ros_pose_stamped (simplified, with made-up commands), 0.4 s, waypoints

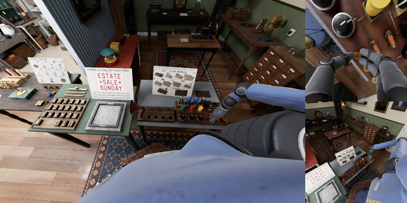R 306 -644 71, -1 0 -100, 50 -87 0, 16, tips 0 -19 177, 15 20 178, -15 20 178. Base. Head -20 54. Camera 120 -35 878, 55 -19 -81, -34 -94 -1
pose: {position: {x: 0.3064, y: -0.6436, z: 0.0715}, orientation: {x: -0.967, y: -0.256, z: 0.003, w: 0.001}}
gripper: {position: 0.0162}
thumb: {thumb_x: 0.0000, thumb_y: -0.0187, thumb_z: 0.1772}
index: {index_x: 0.0152, index_y: 0.0200, index_z: 0.1780}
middle: {middle_x: -0.0152, middle_y: 0.0200, middle_z: 0.1783}
base: {forward: 0.0000, left: 0.0000, turn_left: 0.000}
head: {pan: -0.350, tilt: 0.949}

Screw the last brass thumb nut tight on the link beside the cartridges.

pose: {position: {x: 0.3061, y: -0.6450, z: 0.0716}, orientation: {x: -0.864, y: -0.503, z: 0.001, w: -0.001}}
gripper: {position: 0.0260}
thumb: {thumb_x: 0.0000, thumb_y: -0.0256, thumb_z: 0.1767}
index: {index_x: 0.0152, index_y: 0.0238, index_z: 0.1781}
middle: {middle_x: -0.0152, middle_y: 0.0238, middle_z: 0.1784}
